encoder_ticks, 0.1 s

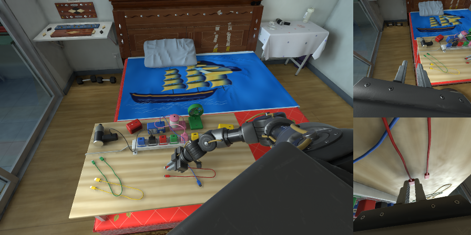R joints 31 46 -77 85 -20 -11 45, 461 -244 786, 34 48 -81, -82 58 -1, 14. L joints 98 70 -116 117 -20 -13 79, 574 327 1147, 65 -44 -62, -66 -72 -19, 25. Torso joints 906. Base. Head -35 48. Camera 115 -45 1600, 55 -38 -74, -57 -82 0
2398,2571,1176,3019,1820,1924,2561,14,3158,2844,730,3378,1821,1901,2941,25,906,0,0,2048,1650,2593

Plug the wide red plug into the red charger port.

2419,2609,1179,3115,1801,1849,2550,7,3158,2844,730,3378,1821,1901,2941,25,906,0,0,2048,1650,2593
